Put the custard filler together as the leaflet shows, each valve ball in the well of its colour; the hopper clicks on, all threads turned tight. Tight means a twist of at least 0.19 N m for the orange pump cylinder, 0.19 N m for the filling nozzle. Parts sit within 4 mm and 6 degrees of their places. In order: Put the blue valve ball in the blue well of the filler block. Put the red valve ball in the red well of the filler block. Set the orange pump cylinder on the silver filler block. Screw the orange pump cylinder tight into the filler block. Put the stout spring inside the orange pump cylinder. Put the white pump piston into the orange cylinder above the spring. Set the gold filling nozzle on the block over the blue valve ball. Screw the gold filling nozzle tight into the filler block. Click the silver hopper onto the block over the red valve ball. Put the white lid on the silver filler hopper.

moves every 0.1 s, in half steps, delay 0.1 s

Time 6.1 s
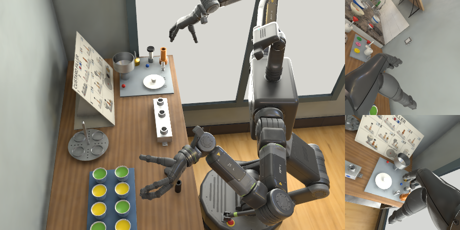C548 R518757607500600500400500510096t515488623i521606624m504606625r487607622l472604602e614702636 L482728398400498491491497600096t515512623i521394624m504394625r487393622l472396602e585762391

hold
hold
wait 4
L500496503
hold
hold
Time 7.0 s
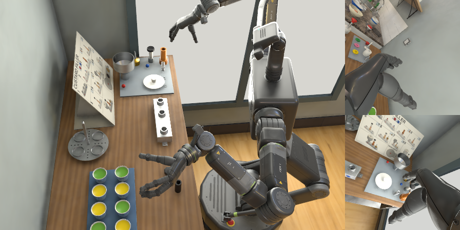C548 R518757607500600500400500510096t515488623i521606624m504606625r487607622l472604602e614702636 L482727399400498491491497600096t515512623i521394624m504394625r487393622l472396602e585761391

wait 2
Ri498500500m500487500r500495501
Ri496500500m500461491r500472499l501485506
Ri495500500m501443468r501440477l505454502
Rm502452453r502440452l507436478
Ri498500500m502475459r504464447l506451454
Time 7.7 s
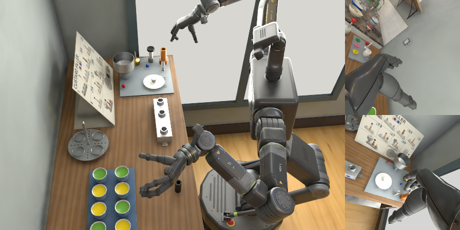C548 R518757607500600500400500510078t515488623i517605624m505557607r485561612l473574609e614702636 L482727399400498491491497600096t515512623i521394624m504394625r487393622l472396602e585761391

Rl504479458
Rm501499492r500500487l501499476
Rm500500498l500501492
R493504507503498500500t500504501i499496501r500500499l501501497
R476514516507496502500t500510501i499490501e474508513
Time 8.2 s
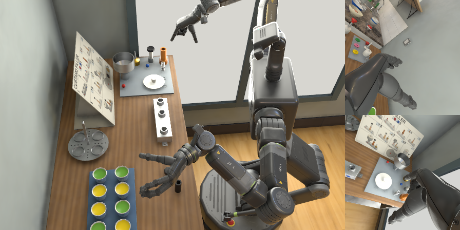C548 R518757607500600500400500510072t515488623i516605624m506543574r490540567l478539561e614702636 L482727399400498491491497600096t515512623i521394624m504394625r487393622l472396602e585761391

R458526525514492501500t500511501i500489501e453520526
R442542534521486503500t500513500i500487500e436534536
R433556542528484504500t500512500i500487500e430538533
R427562544531482507500t500513500i500487500
R430566541534480507500t500514500i500487500e435516505
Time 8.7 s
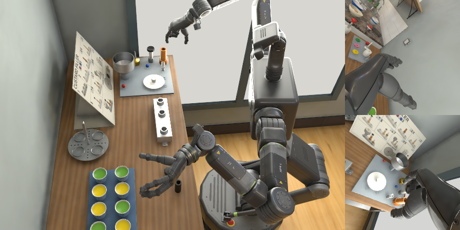C548 R505766614497599517400497500044t515505624i515586625m506544575r490540566l479539560e599709642 L482727399400498491491497600096t515512623i521394624m504394625r487393622l472396602e585761391

R433564539535478506500t500513500i500488500e435522505
R437564538535478506500t500511500i500490500e436524504
R438566539535478506500t500508500i500495500e437536508 L500498503
R438568539536478508500t500501500i500497500e437538508
R437572538535478506500t500502500e436538504
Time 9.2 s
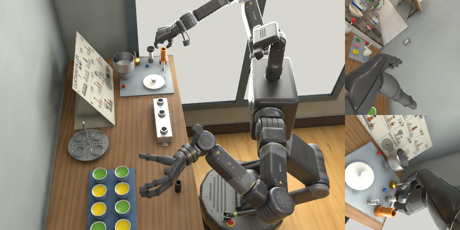C548 R488782624487589543402495480021t515522624i515572625m506543574r490540566l479539560e583716643 L482727399400498491491497600096t515512623i521394624m504394625r487393622l472396602e585761391

R440570538535480506500t501507498i501490498m500500499r500500499l500500499
R444570534532480506500t500501500i500499500m500500499
R452568530528482507500t501508498i501492498e449556509
R459562526522486504500t499497501i499504501m500500501e460560515
R472554523517490504500r500500501
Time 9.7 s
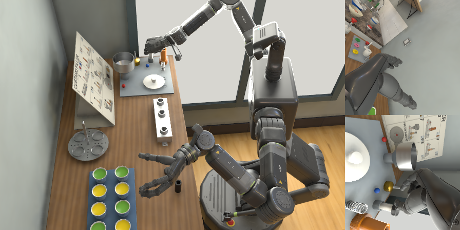C548 R474799633475574562407498464013t516527623i516566624m506543574r490540566l479539559e570727644 L481728399400498491491497600096t515512623i521394624m504394625r487393622l472396602e585761391

R481544515514492504500t499496501
R491532508508494503500
R497514503504496502500
hold
hold
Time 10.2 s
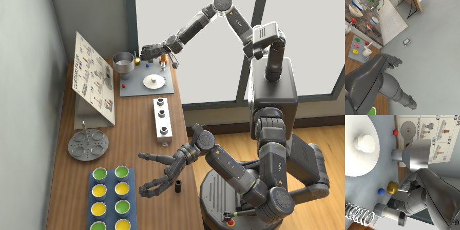C548 R470807636470568567409500459018t515524624i515570625m506543575r490540566l479539559e566732644 L481727399400498491491497600096t515512623i521394624m504394625r487393622l472396602e585761391

R501498501
R501500501
R503516503
R505538506
R504554507
R503556506t500502500i500499500
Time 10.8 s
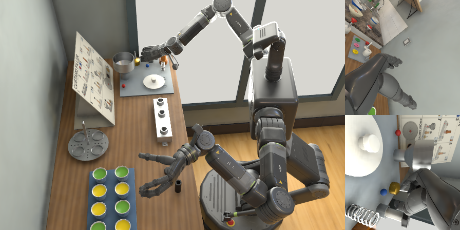C548 R470812636470568567409500459018t515524624i515570625m506543575r490540566l479539559e565736645 L481727399400498491491497600096t515512623i521394624m504394625r487393622l472396602e585761391

R501546501t500505500i500495500
R503536500
R503520500t500504500i500495500
R501508501t500504500i500495500
Rt500504500i500495500
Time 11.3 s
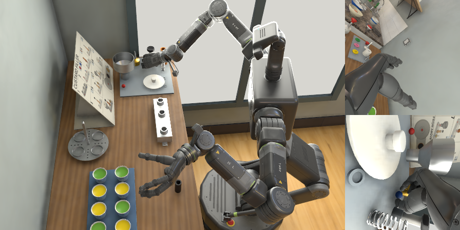C548 R470821637470568567409500459011t515529624i515565625m506543575r490540566l479539559e562741646 L481727399400498491491497600096t515512623i521394624m504394625r487393622l472396602e585761391

Ri501495500
Rt500501500i500498500
Rt500505498i501494498m500500498r500500498l500500499
Rt501507498i501493497m500500497r500500497l500500497
Rt501509498i501491498l501500497
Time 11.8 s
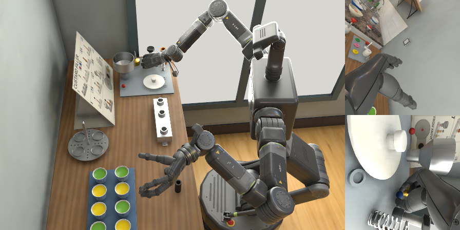C548 R470821637470568567409500459008t515530624i515562626m506543574r490540566l479539559e562741646 L481727399400498491491497600096t515512623i521394624m504394625r487393622l472396602e585761391

Ri501493498m500500497r500500497
Rm500500497r500500497l501501498
Rt500507498i501492498m500500497l500500498
R503496503m500500497r500500497l500500498
Rm500500497r500500497l500500498
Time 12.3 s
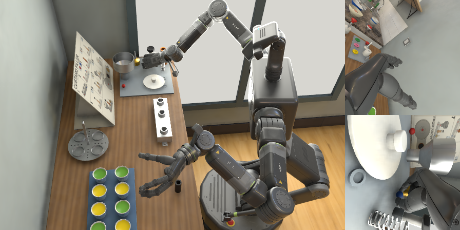C548 R470821637470568566409500459006t515531624i516561626m506544569r490540561l479540555e562741646 L481727399400498491491497600096t515512623i521394624m504394625r487393622l472396602e585761391

hold
Rt501508498i501493498m500500497r500501498l500501499
hold
hold
R503478500m500501499r500502499l500501499
R506454500
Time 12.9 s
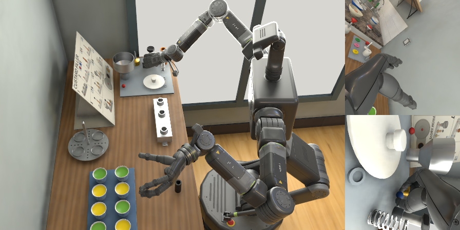C548 R470821637470568566409500459007t515531624i515561626m507544565r490541558l478541553e563740646 L481727399400498491491497600096t515512623i521394624m504394625r487393622l472396602e585761391

R513430502
R522418504
R538408506
R556404509500498500500
R576410510500488500500
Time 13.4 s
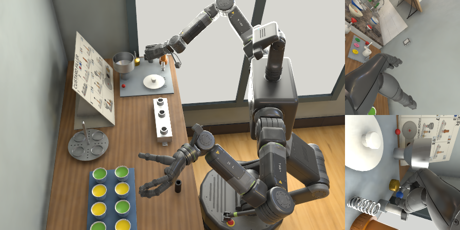C548 R476803638470568566409500459007t515531624i515561626m507545565r490542557l478541552e575729648 L481727399400498491491497600096t515512623i521394624m504394625r487393622l472396602e585761391

R589420509500476500500
R589438506500468500500e634508541
R585450502500466500500e627522534
R579462499501468499500e616524522
R575468494500468497500e606518510
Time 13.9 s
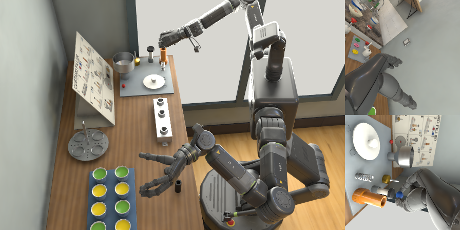C548 R495786639455568558420499440007t515531624i515561626m507545565r490542557l478541552e606730657 L482727399400498491491497600096t515512623i521394624m504394625r487393622l472396602e585761391

R573474491500468497500e597490491
R573476488500468497500e589458471
R576480489501468499500e590466468 L500500500499500499500
R576480480500468500500e591514485
R576486464500464500500e588560502
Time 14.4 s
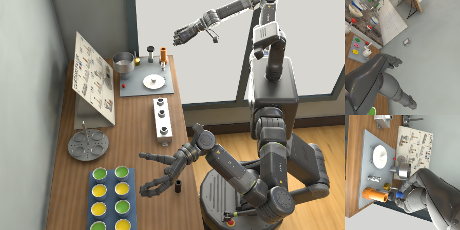C548 R511781636443568546438500422007t515531624i515561626m507545565r490542557l478541552e625727654 L482727399400498491491497600096t515512623i521394624m504394625r487393622l472396602e586761391

R568496441499460499500e566572508
R554504422499458499500e539560508
R530512408500458497500e503542516
R506518398501460499500e462538526
R483522397501470499500
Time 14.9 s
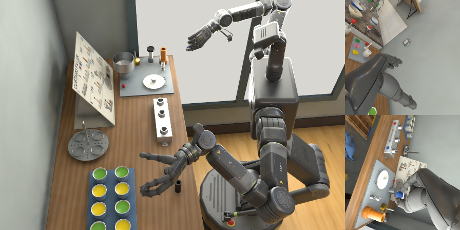C548 R526780617430568522470500405007t515531624i515561626m507545565r490542557l478541552e636742657 L482727399400498491491498600096t515512623i521394624m504394625r487393622l472396602e586761391

R466526399500484497500 L496502501500500500500
R461526409499494499500e377604543
R463518431e374668533
R466512453e381680508
R468508459499502501500e390642488
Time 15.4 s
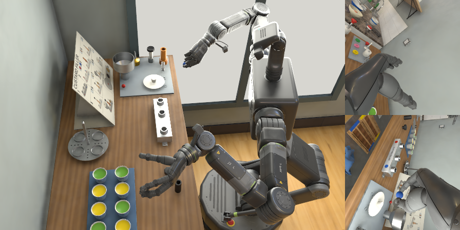C548 R520786596429569515480501402007t515531624i515561626m507545565r490542557l478541552e614761665 L482728399400498491491498600096t515512623i521394624m504394625r487393622l472396602e586761391

R469514450
R455520435
R441528419
R431532411
R434534414
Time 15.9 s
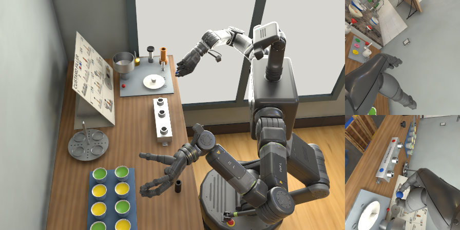C548 R508791580429568515479500402007t515531624i515561626m507545565r490542557l478541552e578793653 L482727399400498491491498600096t515512623i521394624m504394625r487393622l472396602e585761391

R439536426
R447536438
R455534449
R464534460t502508498
R475530472
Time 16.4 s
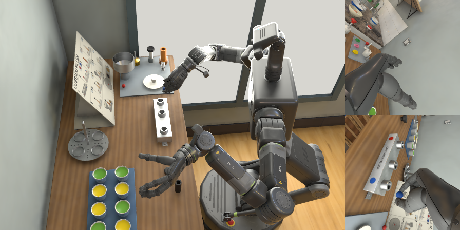C548 R494800563429568515479500402007t515531624i515561626m507545565r490542557l478541552e563803638 L481728399400498491491498600096t515512623i521394624m504394625r487393622l472396602e585761391

R484526479
R493514490
R497506497
hold
hold
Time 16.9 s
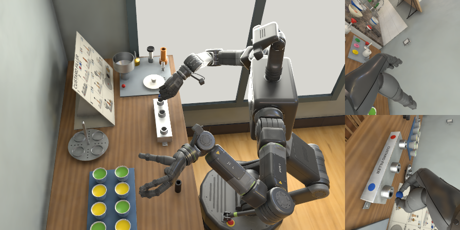C548 R491805559429568515479500402007t516531624i515561626m507545565r490542557l478541552e562805636 L481728399400498491491498600096t515512623i521394624m504394625r487393622l472396602e585761391

hold
R504506502
R503516500
R503520500
R501518501
hold
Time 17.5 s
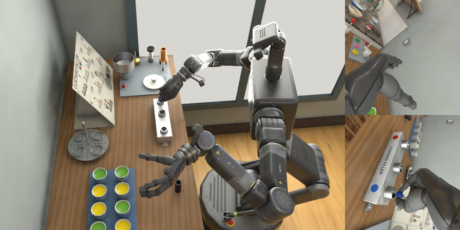C548 R491808559428568515479500402007t516531624i515561626m507545565r490542557l478541552e563807636 L481728399400498491491498600096t515512623i521394624m504394625r487393622l472396602e585761391

hold
hold
R501500501t500506499i501495499
R501500501500498500500t500502500i500498500
Rt500499500i500501500
Rt500498500
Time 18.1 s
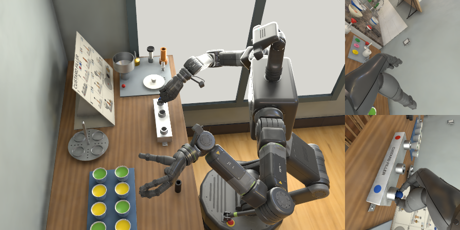C548 R491809559428568514480500402008t516530625i515562626m507545565r490542557l478541552e564807636 L481728399400498491491498600096t515512623i521394624m504394625r487393622l472396602e585761391

R500498503t500498500i500502500
R500494503500502500500t500501500i500499500
R500472503t500498500i499502500
R496450504499506501500t500493500i499508500m500499503r500500502l500499502
R476442519500518500500i500508499m500499505l501498503
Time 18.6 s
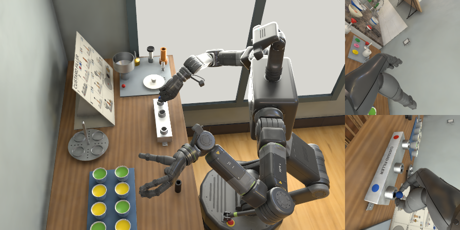C548 R491806559429568515479500402011t516528625i515563626m507545565r490542557l478541552e563806636 L481728399400498491491498600096t515512623i521394624m504394625r487393622l472396602e585761391

R454452533500530500500t499496500m500500504r500498506l500499502
R437466543500538500500m500501504l501498503
R432480547500542500500m500501503r499500504l501498503
R434490546500542500500t500501500r500500502
R435494545501542501500m500500502r500500502l500500502
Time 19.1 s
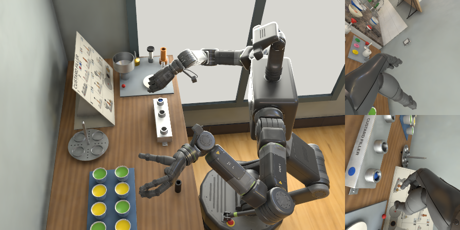C548 R478797568436569534453500412020t515522625i515571625m507545571r490541564l479538557e554801631 L481728399400498491491498600096t515512623i521394624m504394625r487393622l472396602e585761391

R438498542501542501500
R438500542501542501500m500500502r500500502
R441504542499542501500m500499501l500501501
R440506543499542501500
R440508543501542501500m500499501l500501501
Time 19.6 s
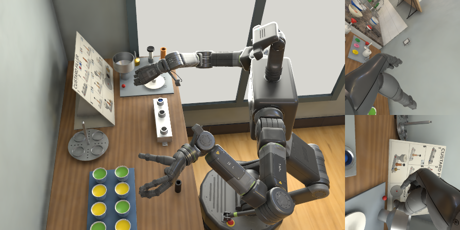C548 R461798580454569556423500437019t515523625i515571625m507544573r490541566l479539559e546799622 L481728399400498491491498600096t515512623i521394624m504394625r487393622l472396602e585761391

R437510543501540501500
R437514543501540501500
R435518545500540500500
R441524542500536500500
R450526537501530501500
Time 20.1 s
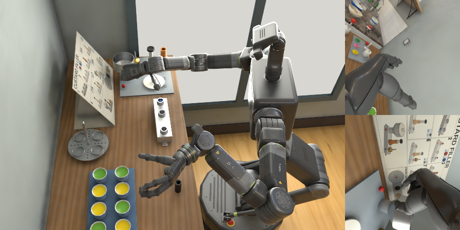C548 R446802591476569569406501467019t515523625i515571625m507543574r490541566l478539559e538795611 L481728399400498491491498600096t515512623i521394624m504394625r487393622l472396602e585761391

R465530526501522501500
R478528517500516503500
R491520508
R500508503500504500500
R501500501
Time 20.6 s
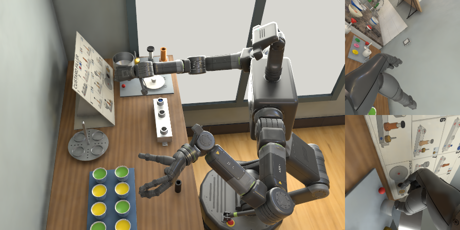C548 R441808595485568571402500479019t515523625i515571625m507543574r490541566l478539559e536794606 L481728399400498491491498600096t515512623i521394624m504394625r487393622l472396602e585761391

R501496501500500500500
hold
hold
R503520503
R501542501
R503556500
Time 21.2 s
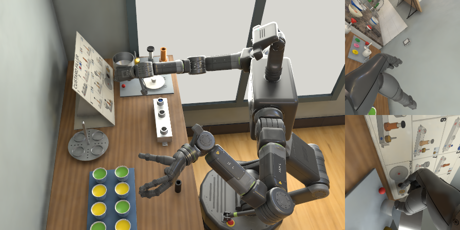C548 R441808595484568571402500479019t515523625i515571625m507543574r490541566l478539559e536794605 L481728399400498491491498600096t515512623i521394624m504394625r487393622l472396602e585761391

R503550500t500504500i500498500
R503542500t500506500i500496500
R501530501
R501516501t500505500i500496500
Rt500505500i500496500
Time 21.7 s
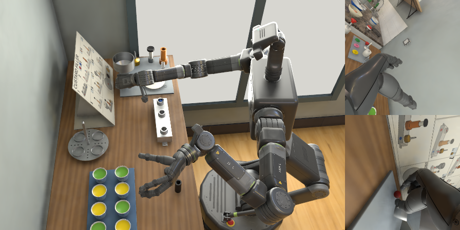C548 R441820595485568572402500479012t515528625i515568625m507543574r490541566l478539559e538800605 L481728399400498491491498600096t515512623i521394624m504394625r487393622l472396602e585761391

Rt500505500i500496500
Rt500505500i500496500
Rt500501500i500499500
Rt500505498i500495499m500500499r500500499
Rt501507497i501493498m500500497r500500497l501500497
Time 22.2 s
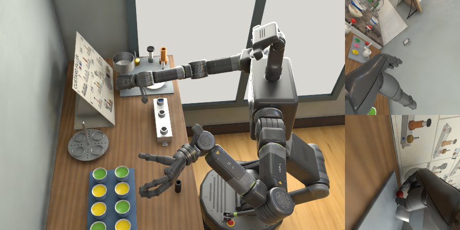C548 R441821595485568572402500479007t515532625i515565626m507543574r490541566l478539559e538800605 L481728399400498491491498600096t515512623i521394624m504394625r487393622l472396602e585761391

hold
Rt500508498i501492498m500500497r500500497
R504488499500498500500m500500497r500500497l500500498
R509472492500496500500m500500497l500500498
R521458476500490500500m500500497r500500497l500500498
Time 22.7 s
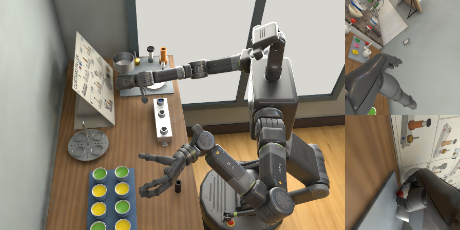C548 R441820594484568571402500478005t515534624i515564625m507544570r490540562l479540556e538800605 L481728399400498491491498600096t515512623i521394624m504394625r487393622l472396602e585761391

R537456454500482500500t501507498m500500497r500500497l500501498
R553462431500474500500e513508521
R564468416500468500500m500500497r500501498l500501498
R570474408500462500500
R570478405500460500500
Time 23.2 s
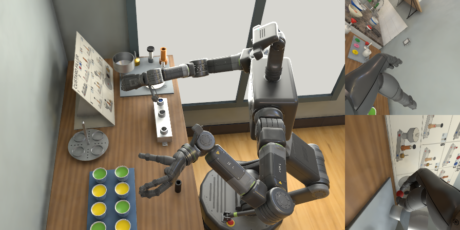C548 R451811579470568567409500459005t515534624i515564625m507544565r490541559l479541553e541802609 L481728399400498491491498600096t515512623i521394624m504394625r487393622l472396602e585761391

R569480406500458500500m500501499r499501499
R569482409499458499500
R569484412499458499500
R566486412499458499500
R567488410500458500500
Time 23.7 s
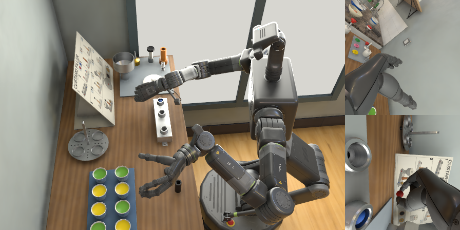C548 R467807556448568552429500430005t515534624i515564625m507545564r490542558l478541552e543806609 L481728399400498491491498600096t515512623i521394624m504394625r487393622l472396602e585761391

R567488410500458500500
R569490409500460500500
R567490407499460499500e491500478
R566492412499462499500
R560492420500466500500
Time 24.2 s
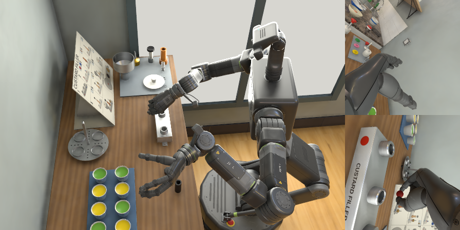C548 R483805532434568531457500410005t515534624i515564625m507545564r490542558l478541552e542806605 L481728399400498491491498600096t515512623i521394624m504394625r487393622l472396602e585761391

R554496428500472500500
R544498439500478500500
R537500451499482499500
R529502461499486499500
R520504474
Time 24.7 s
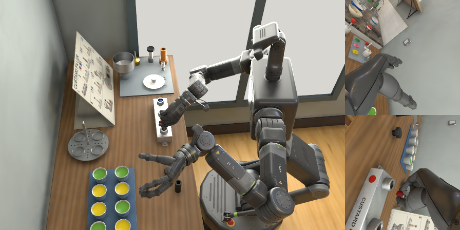C548 R495804516429568517477500403005t515534624i515564625m507545564r490542558l478541552e541807598 L481728399400498491491498600096t515512623i521394624m504394625r487393622l472396602e585761391

R511502488500496500500
hold
hold
hold
hold
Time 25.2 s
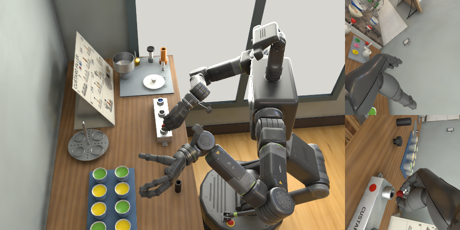C548 R496805513428568515480500402005t515534624i515564625m507545564r490542558l478541552e541808597 L481728399400498491491498600096t515512623i521394624m504394625r487393622l472396602e585761391

R503506506
R502512509
R502516509
R501514504
R501510501
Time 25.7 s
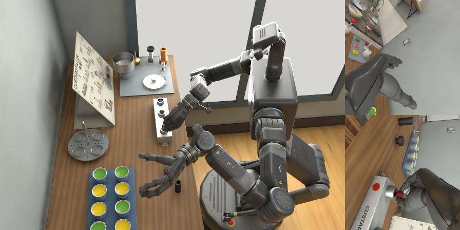C548 R496808514428568515480500402005t515534624i515564625m507545564r490542558l478541552e542809598 L481728399400498491491498600096t515512623i521394624m504394625r487393622l472396602e585761391

hold
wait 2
Rt500503499i501496499
R501498501499498501500t501500500i500499500
Rt500499500i500501500
Rt500499500i500502500
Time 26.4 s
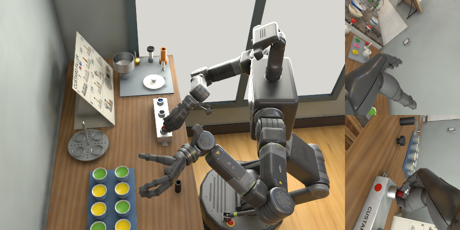C548 R496809514428568514480500402007t515532624i515564626m507545564r490542558l478541552e543810599 L481728399400498491491498600096t515512623i521394624m504394625r487393622l472396602e585761391

Rt500498500i500503500
R501494501500502500500t500497500i500503500
R501478501t500493500i500505500m500499504r500500502l500499502
R501458504500502500500i500503500m499499507l500499504
R502450520496508498500t500495500m499499507r500499506l500499503
